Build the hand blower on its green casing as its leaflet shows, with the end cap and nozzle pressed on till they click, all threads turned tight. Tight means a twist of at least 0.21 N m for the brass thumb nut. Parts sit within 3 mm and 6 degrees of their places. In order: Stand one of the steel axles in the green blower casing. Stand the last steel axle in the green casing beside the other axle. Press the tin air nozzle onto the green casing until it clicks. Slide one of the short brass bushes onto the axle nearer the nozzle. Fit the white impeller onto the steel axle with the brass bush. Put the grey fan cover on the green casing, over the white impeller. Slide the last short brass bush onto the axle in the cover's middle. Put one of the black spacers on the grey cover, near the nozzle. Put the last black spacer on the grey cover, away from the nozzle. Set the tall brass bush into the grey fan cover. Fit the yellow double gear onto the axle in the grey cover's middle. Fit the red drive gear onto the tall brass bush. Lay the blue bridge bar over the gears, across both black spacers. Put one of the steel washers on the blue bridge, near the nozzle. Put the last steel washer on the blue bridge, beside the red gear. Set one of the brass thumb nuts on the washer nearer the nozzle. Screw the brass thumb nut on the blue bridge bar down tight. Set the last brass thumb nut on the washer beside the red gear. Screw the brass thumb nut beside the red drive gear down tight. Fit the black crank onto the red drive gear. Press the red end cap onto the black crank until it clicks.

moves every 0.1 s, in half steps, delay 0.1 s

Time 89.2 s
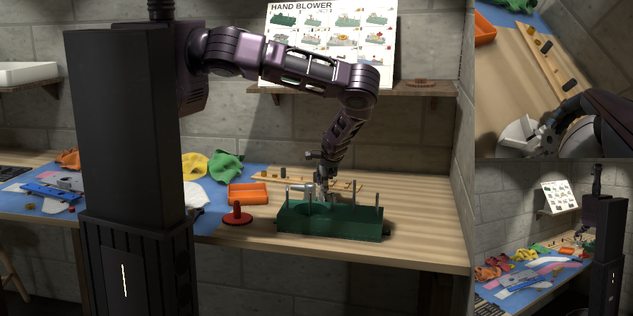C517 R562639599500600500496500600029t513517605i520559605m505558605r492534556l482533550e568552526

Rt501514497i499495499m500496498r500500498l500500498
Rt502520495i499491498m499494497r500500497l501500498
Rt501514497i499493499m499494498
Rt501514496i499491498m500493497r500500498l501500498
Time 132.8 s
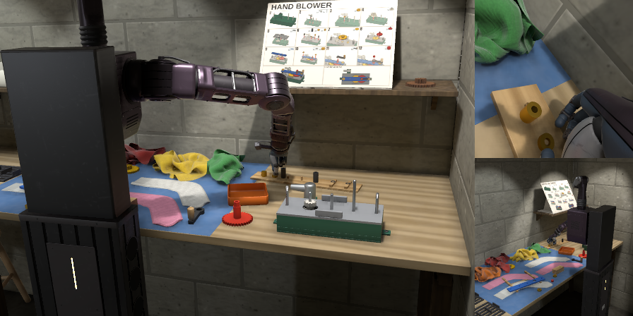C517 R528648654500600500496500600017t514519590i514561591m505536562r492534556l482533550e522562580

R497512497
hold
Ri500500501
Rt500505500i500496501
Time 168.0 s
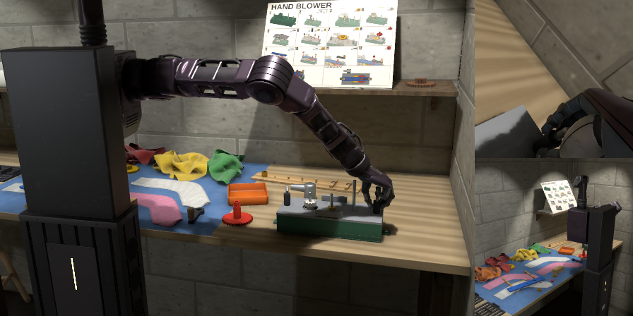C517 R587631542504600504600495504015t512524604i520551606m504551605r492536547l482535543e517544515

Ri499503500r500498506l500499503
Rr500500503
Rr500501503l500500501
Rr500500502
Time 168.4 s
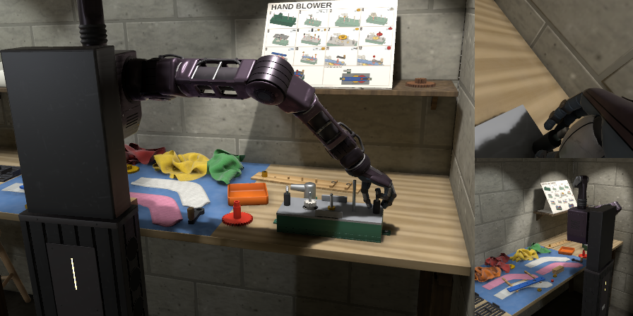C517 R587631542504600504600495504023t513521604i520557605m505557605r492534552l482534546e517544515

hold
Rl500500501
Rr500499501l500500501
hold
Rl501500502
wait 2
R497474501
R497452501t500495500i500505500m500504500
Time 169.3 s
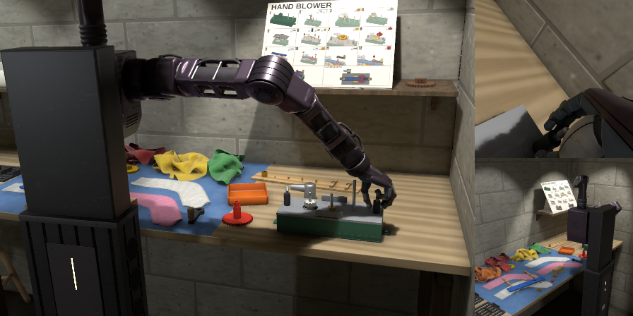C517 R587631542504600504600495504023t513522604i520557605m505557605r492534555l482533550e517544515

R497446501
R500454506500498500500
R501468526500492500500
R503480552499486502500
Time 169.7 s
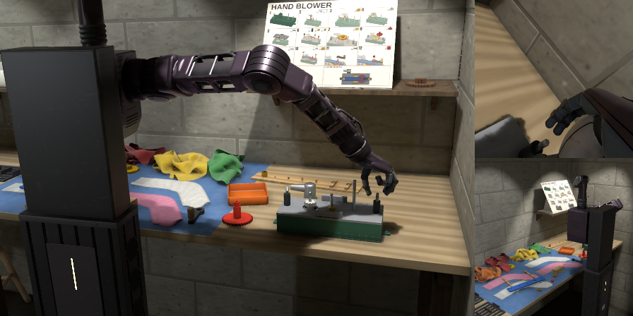C517 R587621543504600504600495505031t513517604i520561605m505561605r492534555l482533550e515538513

R495492579497484501500
R483500594497486501500
R470504602500486500500
R458506600500486500500
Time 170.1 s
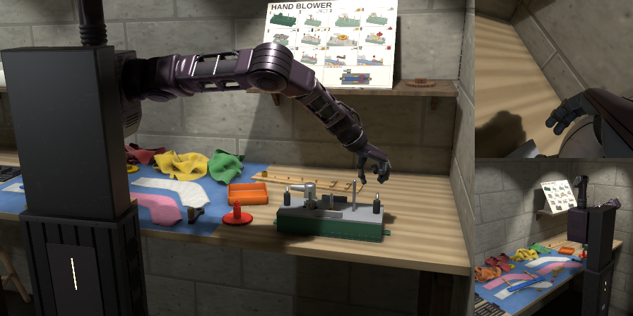C517 R586619557503600503599497515032t513517604i520562605m505561605r492534555l482533550e518538517

R450510592500488500500
R442512592499490502500
R438514588499490502500
R435516585499488502500
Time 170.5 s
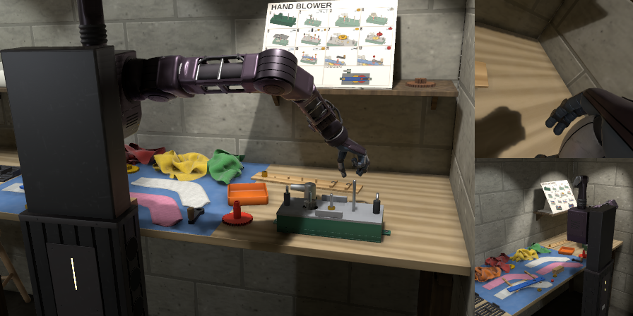C517 R576621578502600503597497524032t513517604i520562605m505561605r492534555l482533550e521542523

R432516582500488500500
R430514581498490499500
R430516581497490501500
R431516579499488502500
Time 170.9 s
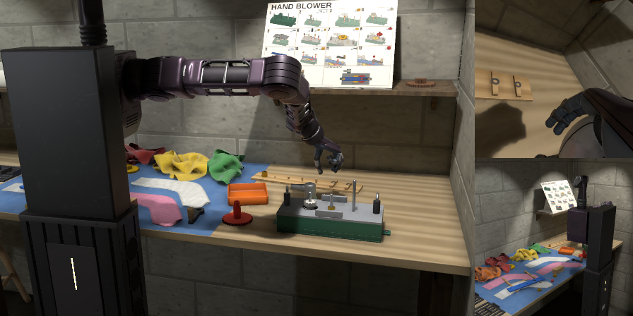C517 R562624596502600502595497532032t513517604i520562605m505561605r492534555l482533550e524546531

R429516579500488500500
R429516579500490500500
R431518579499488502500
R432518582499488502500
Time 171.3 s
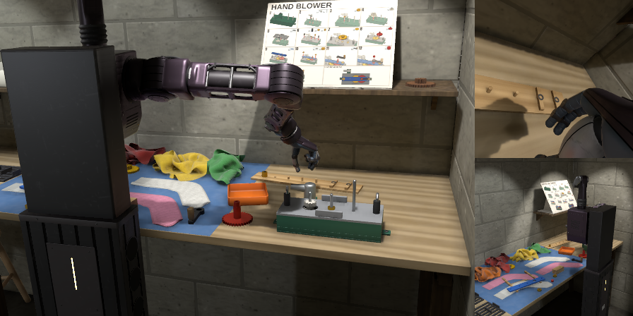C517 R549628611501600502592498539032t513517604i520562605m505561605r492534555l482533550e527552543

R436516583500488500500
R440516585498488499500e496524583
R441516587498488499500e490524588
R444516590500490500500
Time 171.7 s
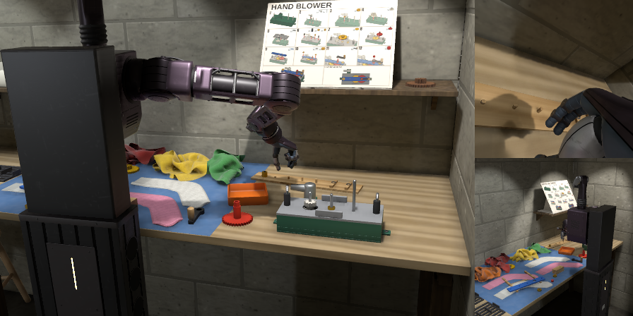C517 R533632632500600501588499548032t513517604i520562605m505561605r492534555l482533550e527559560

R448520585499492502500
R451518582
R461514567500498500500
R472512547
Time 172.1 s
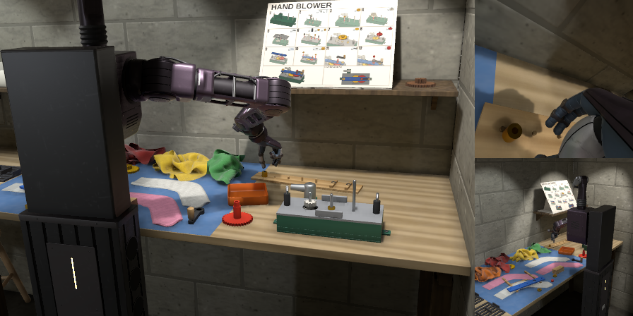C517 R522636651500600500585500553032t513517604i520562605m505561605r492534555l482533550e522565579

R485506524
hold
hold
hold
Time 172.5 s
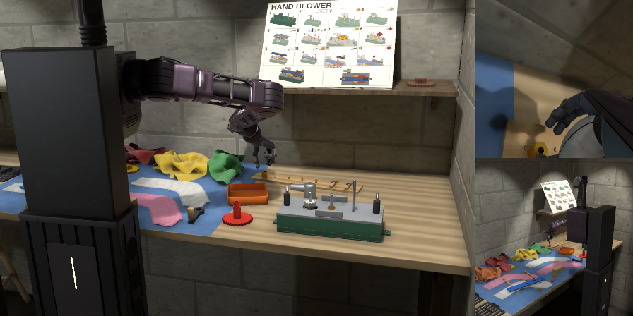C517 R518638658500600500584500554032t513517604i520562605m505561605r492534555l482533550e519567585

hold
hold
R499498497
hold
R499498497
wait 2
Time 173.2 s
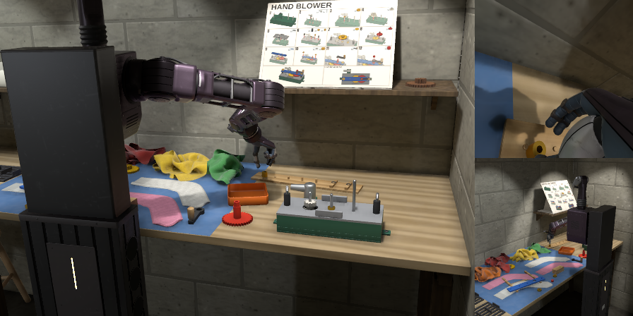C517 R519638657500600500584500554032t513517604i520562605m505561605r492534555l482533550e519567585

R499514496
R501528492
R500530494
R499524496
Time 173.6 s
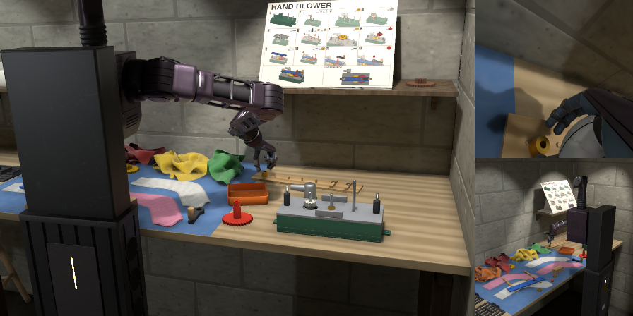C517 R519642656500600500584500554032t513517604i520562605m505561605r492534555l482533550e519569585

R499518497
R498514499e496504505
Re497498508
R498500499
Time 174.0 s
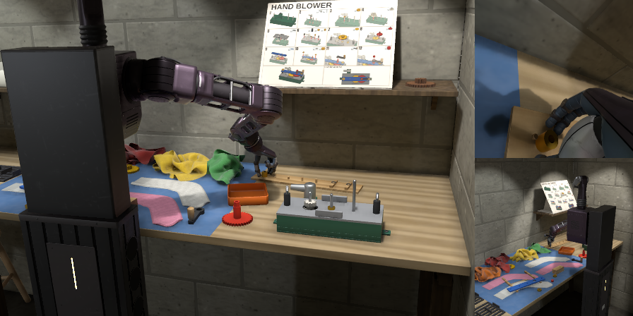C517 R519646656500600500584500554032t513517604i520562605m505561605r492534555l482533550e518571585

hold
Rt500505500i500494500m500496500
hold
Rm500496500
Rt500504500i500494499m500496500
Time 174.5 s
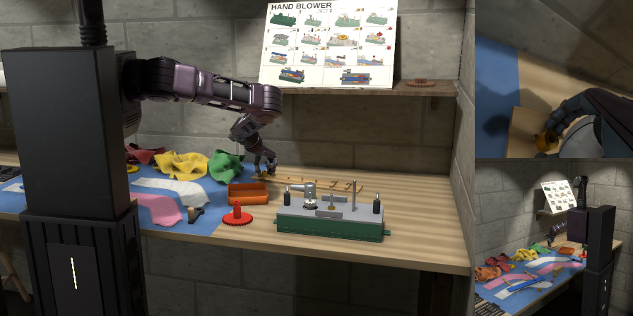C517 R519646656500600500584500554028t513519604i520559606m505559605r492534555l482533550e518570585

Ri500494500m500496501
Rt500503500m500496500
Rt500503500i500496500m500495500
Rt500504500i500500499m500495500
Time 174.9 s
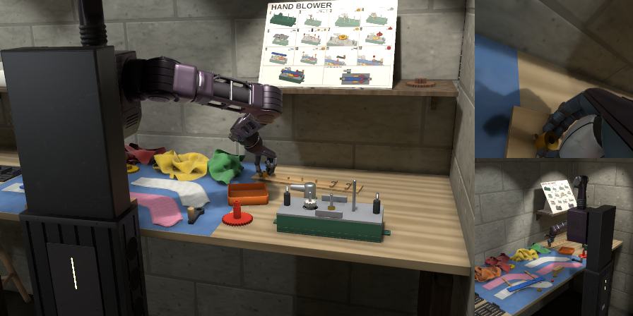C517 R519646656500600500584500554017t513523604i520552606m505554605r492534555l482533550e518570585

Rt500499500m500495500
Ri500501500m500497500
R498500499t500506498i500495499m500498498
Rt501513497i499493499m500497498r500500498l500500498
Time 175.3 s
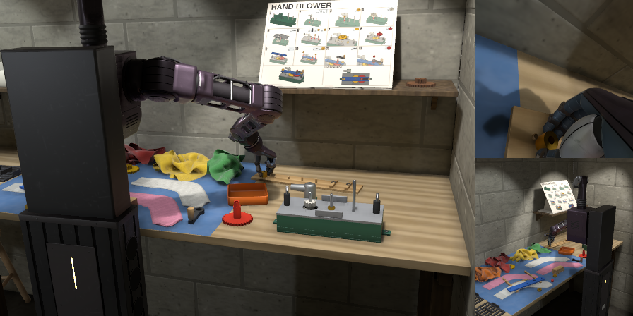C517 R519646656500600500584500554016t513523605i520552605m505550606r492534555l482533550e518570585

Rt500509498i499495499
Rt501509498m500496499r500500497
Rt501510497i499494498m500495498l500500498
Rt502511497r500500498
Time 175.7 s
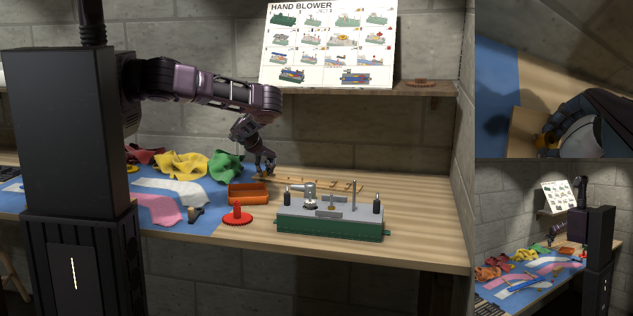C517 R519646656500600500584500554012t512525604i520551605m505549605r492534552l482533548e518570586

Rr500500498l501500498
Rt502512497i499493498r500500498l501501498
Rr500500498
Rr500500498l500500498
Rt502513496l500500498
R498496499m499495497r499501498
R499486497l500501499
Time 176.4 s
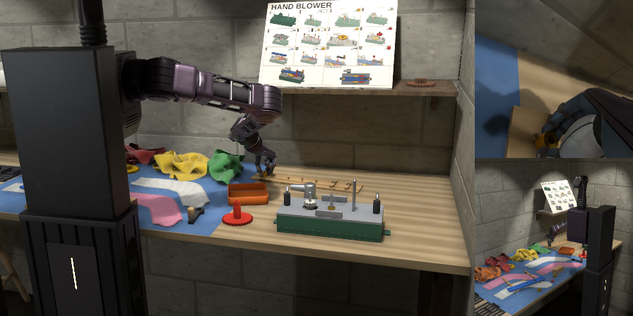C517 R519646656500600500584500554012t513525604i520551605m505549605r492533549l482534544e518570585

R501476492t502513496i498492497
R510472472500502500500t501514496m500495498r500501499
R524472451500504500500l500501500
R536470430500504500500
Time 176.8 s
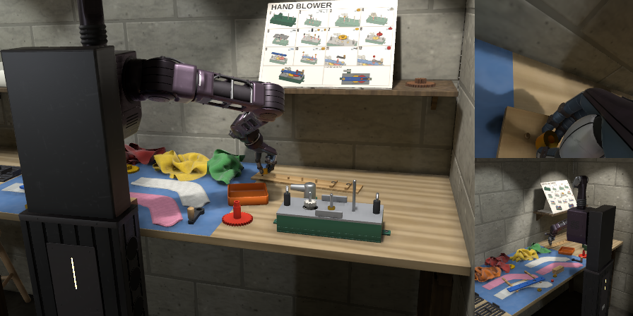C517 R520642653500600500585500553012t513525604i520551605m504549604r491534547l482535543e520568582

R541468417500504500500
R543468411498504499500t502515496i499491497m500494498r500501500
R544470414498504499500t502515495
R546470413500506500500
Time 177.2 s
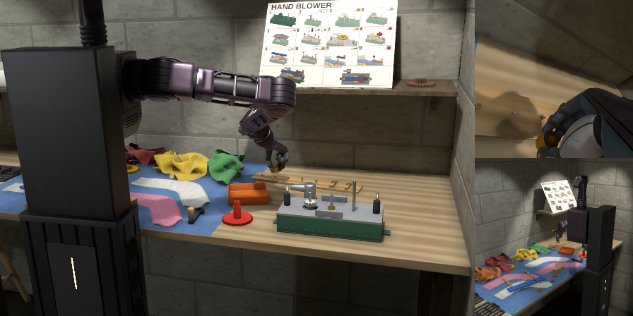C517 R528636639500600500586500551012t512526604i520551605m505549605r492535547l482536543e526562566

R546468413500506500500
R544468414500506500500
R544466412500506500500
R544466412500506500500
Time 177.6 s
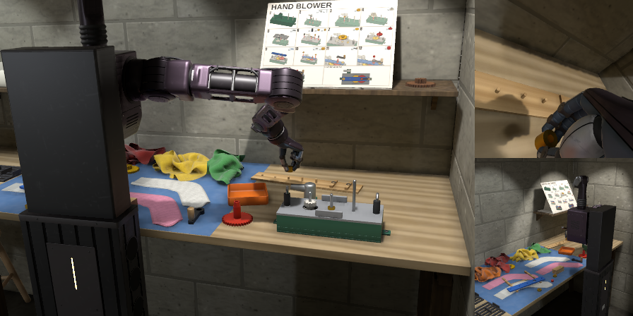C517 R540629617500600500588500547011t512526604i520551605m505549605r492536547l482536543e527554546

R544468414498506499500i498490496
R544468414498508499500e478470424
R542468413499508502500
R543470411499508502500
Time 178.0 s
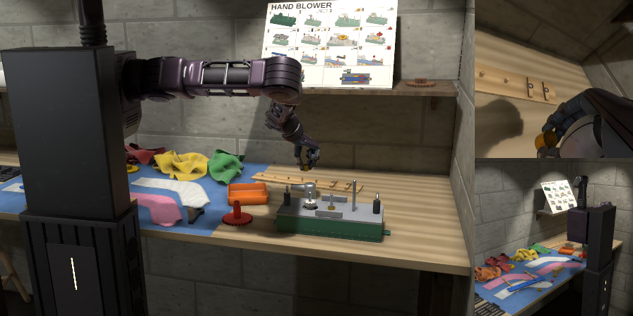C517 R548623600501600500590499543011t512526604i520551605m505548605r492536547l482536543e523545529

R541470410500508500500
R541470410500508500500
R539472410500508500500
R539476410498508499500
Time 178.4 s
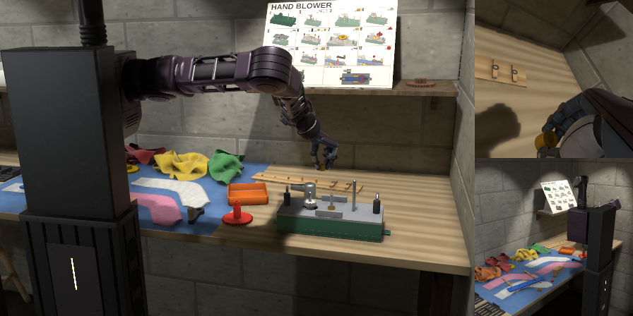C517 R559616578500600500593500537011t512526604i520551605m505548605r492536547l482536543e516538514

R540480406498508499500
R539484410500506500500
R539486416501506498500
R531490432
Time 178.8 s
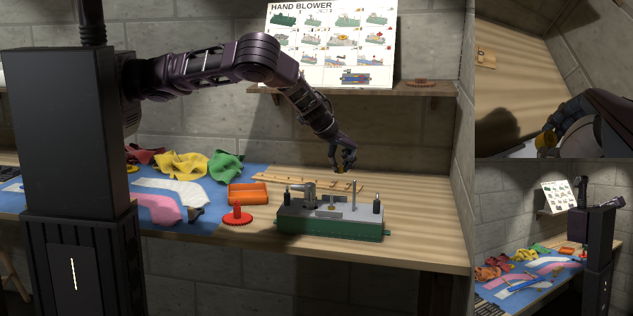C517 R568611558500600500595500532011t512526604i520551605m505548605r492536547l482536543e509530507

R521494454
R510496478m500496498
R502498494
Re501506498
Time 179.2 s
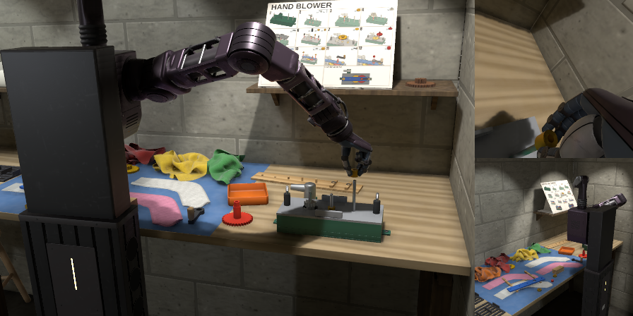C517 R573610547500600500595500530011t512526604i520551605m505548605r492536547l482536543e507526506

hold
hold
hold
hold
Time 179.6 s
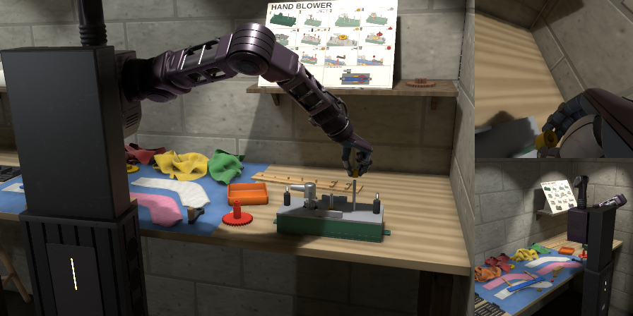C517 R573610546500600500595500530011t512526604i520551605m505549605r492536547l482536543e507527506

R496500505
R495500507
hold
R499500504
hold
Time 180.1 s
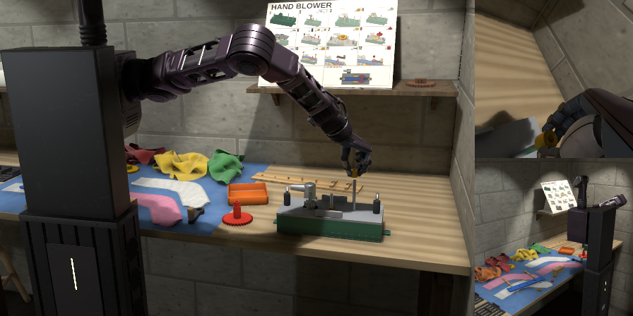C517 R573610547500600500595500530011t512526604i520551605m505549605r492536547l482536543e507527506

hold
R496502501503500497500
R494504500506500496500
R496508499505500498500
R501510498
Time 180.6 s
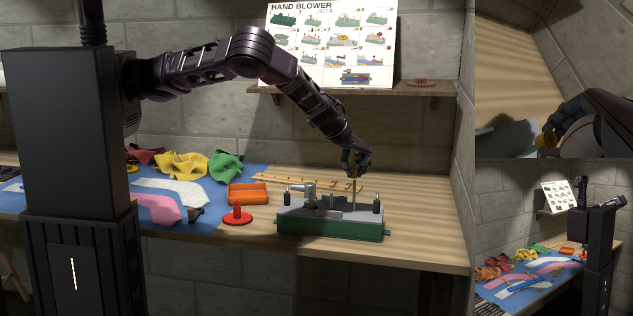C517 R573611547502600502595497530011t512526604i520551605m505549605r492536547l482536543e506529504

R503512503
R501510504
R497506503
Rt503515495i498489496m500497499
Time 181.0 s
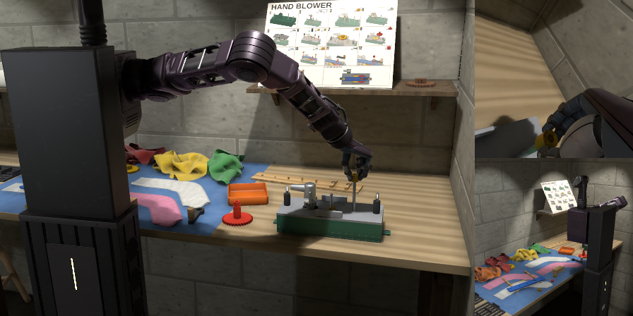C517 R573613547502600503595497530011t512526604i520551605m505549605r492536547l482536543e507531504

hold
hold
R497520503
R497542503
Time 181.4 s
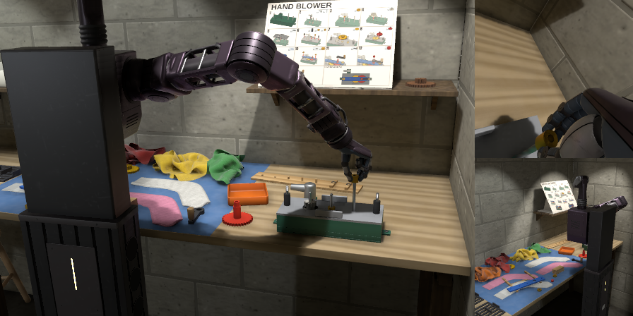C517 R573614547502600503595497530011t512526604i520551605m505549605r492536547l482536543e507531504

R497554501
R497556501
R497554503
R497548503
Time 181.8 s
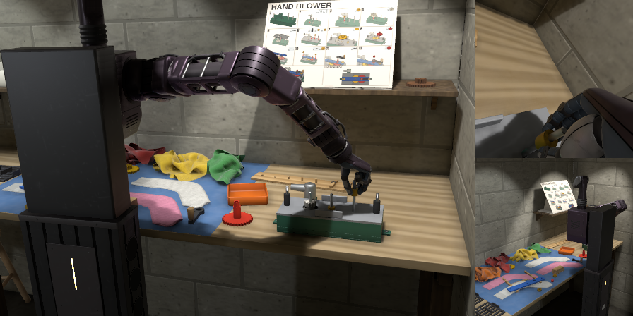C517 R573624546502600504595497530011t512526604i520551605m505549605r492536547l482536543e509539504

R497538503
R497524503t503511497i498491497
R497510503t501504499i499497499m500499500
Rt500499500i500501500m500501500
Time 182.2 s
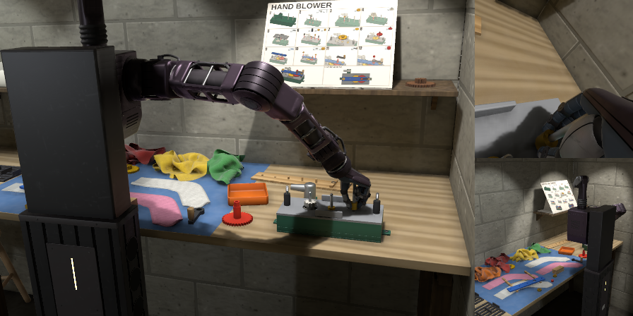C517 R573632547502600503595497530011t512526604i520551605m505549605r492536547l482536543e510546505

R497504501t500497500i500503500m500503500
Rt500495500i500505500m500505500
Rt501494500i500506500m500508500r500500501l500498502
Rt501497500i500504500r500498505l500499502
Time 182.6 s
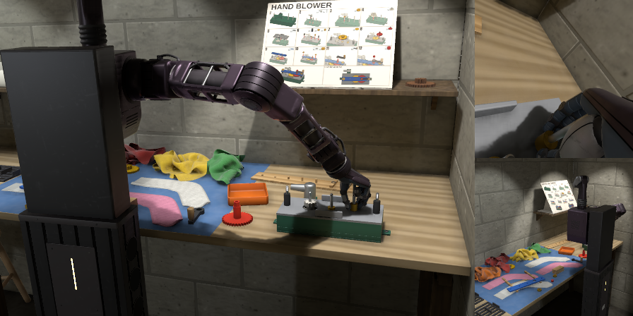C517 R573633547502600503595497530018t512523604i520554605m505553605r492536547l482536543e510546505

Rr500499504l500498504
Rm500501500
Rr500500502
Rl500500501
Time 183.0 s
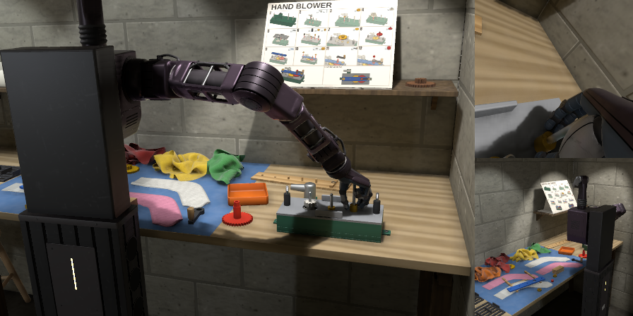C517 R573633547502600504595497530026t513520604i520558605m505559605r492535551l482533547e510546505

Rr500500502l500500501
Rr500500502l500500501
R497498501t500494500i500506500m500506500l500500501
R494478506t500490500i500510500m500510500r500500502l501500501
R485456512l501500501
R468438523500494500500
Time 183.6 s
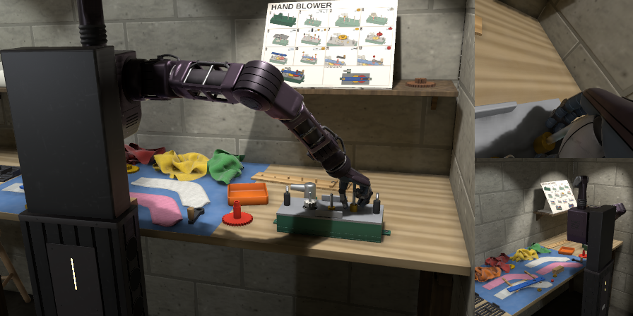C517 R573631547502600503595497530035t513516604i520563606m505564606r492534554l482533549e510545505

R452438538500486500500i500502500l500500501
R436458554500478500500
R424482568500474500500r500499500
R421500572500478500500
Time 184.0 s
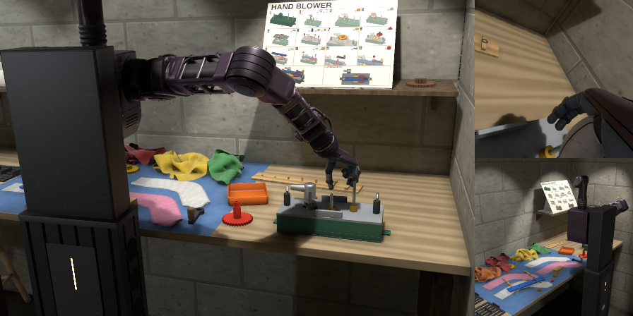C517 R563620554502600504592497539045t513510604i520568605m505569605r492534556l482533550e506538501

R423510572500482500500
R424514575500482500500
R425516577500484500500
R429514579499486502500e530534530
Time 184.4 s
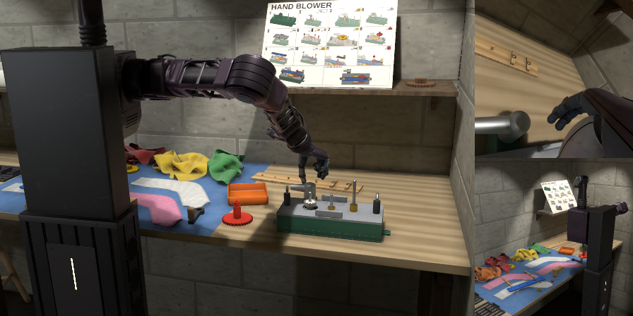C517 R547621570502600504585496553046t513510604i520568605m505569605r492534556l482533550e507543502

R429512581499488502500
R430512581500488500500
R432510582502488501500
R433508584502488501500
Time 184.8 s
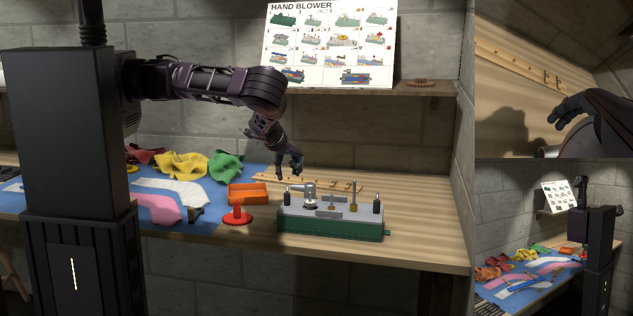C517 R532624587502600504580497560046t513510604i520568605m505569605r492534556l482533550e514549511

R435506585500488500500
R437502586500488500500
R437500588499488502500
R438498588499486502500
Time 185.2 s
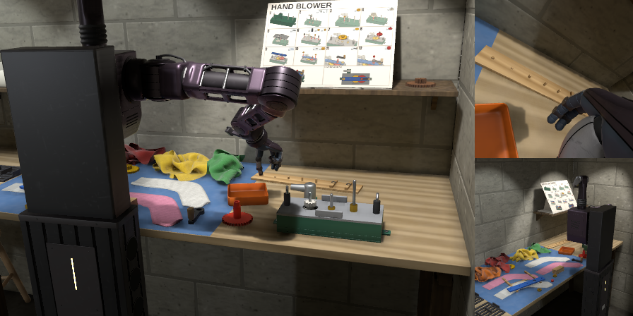C517 R518625605501600504574496567046t513510604i520568605m505569605r492534556l482533550e524552532

R443494588500486500500
R447490589500484500500
R450486591500482500500
R455482590500478500500
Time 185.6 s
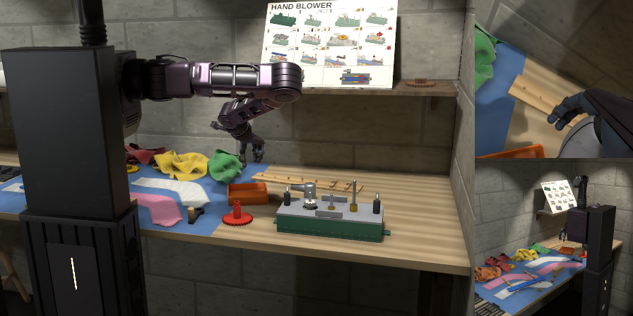C517 R505624625500600504566497575046t513510604i520568605m505569605r492534556l482533550e528552557

R459480585500478500500
R465486568502482501500
R472494547502488501500
R486498522
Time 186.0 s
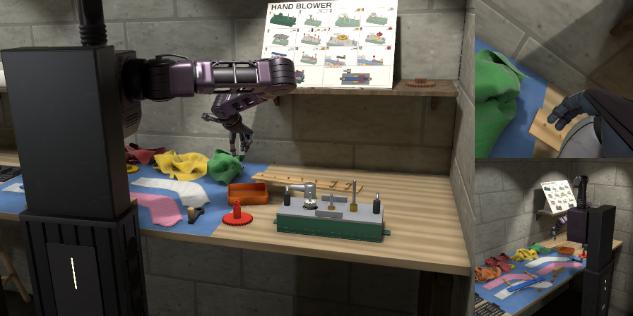C517 R498621641500600504555497583046t513510604i520568605m505569605r492534556l482533550e525551574

R494500506
hold
hold
hold
hold
